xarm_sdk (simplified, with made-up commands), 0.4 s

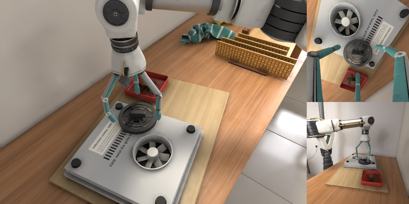R 645 -29 105, 0 0 -100, 95 31 0, 129, tips 0 -71 200, 61 35 199, -61 35 199. Camera 290 193 553, 54 -44 -72, -67 -74 -6
arm.set_servo_cartesian([645.2, -28.6, 104.7, -180.0, -0.2, 108.2])
arm.set_gripper_position(625)
arm.move_thumb(0.0, -70.8, 199.7)
arm.move_index(61.1, 35.2, 199.3)
arm.move_middle(-61.5, 35.3, 199.4)

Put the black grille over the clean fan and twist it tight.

arm.set_servo_cartesian([645.7, -28.6, 77.4, -180.0, -0.2, 108.2])
arm.set_gripper_position(626)
arm.move_thumb(0.0, -70.8, 199.6)
arm.move_index(61.5, 35.3, 199.2)
arm.move_middle(-61.3, 35.5, 199.3)
